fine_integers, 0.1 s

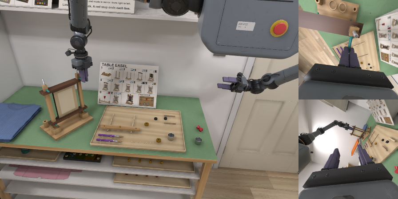R 324 -70 1106, -13 99 10, 48 15 -86, 56. L 213 696 1104, 0 0 -100, 86 -52 0, 7. Base. Camera -726 264 1593, 85 6 -52, 10 -99 5
32437,-6990,110629,-14019,-4767,-3141,5616,21330,69611,110407,27331,15460,-77,677,0,0,0

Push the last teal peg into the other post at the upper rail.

32434,-6971,110617,-14007,-4772,-3146,5616,21535,69761,110400,27342,15451,-73,0,-1,16,0
